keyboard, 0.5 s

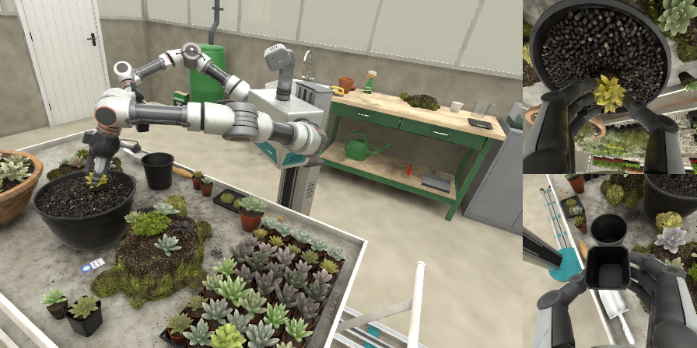R -487 464 1216, 44 70 -57, -79 0 -61, 50, tips 0 -36 145, 23 34 147, 0 32 146, -23 30 146. L -447 473 740, -35 93 -8, 37 6 -93, 41, tips 0 28 144, 23 -26 147, 0 -30 146, -23 -20 145. Base. Camera 703, 5 49 87, 100 -10 0

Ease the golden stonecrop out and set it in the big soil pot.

R> x15 L> z6 thumb 0 13 3 index 0 -8 1 middle 0 -15 3 ring 0 -3 0
